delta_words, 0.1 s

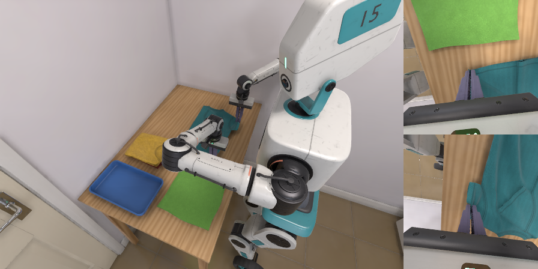R 211 829 880, 0 100 0, -92 0 38, 5. L 49 851 611, 0 100 0, -92 0 38, 4. Base. Camera 1662, -1 74 68, 100 1 0

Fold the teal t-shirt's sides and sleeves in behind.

R left 10 up 11 away 4 tipnear 1 tipright 1 open 2 L left 2 up 4 tipnear 1 tipright 2 open 2 B500500500
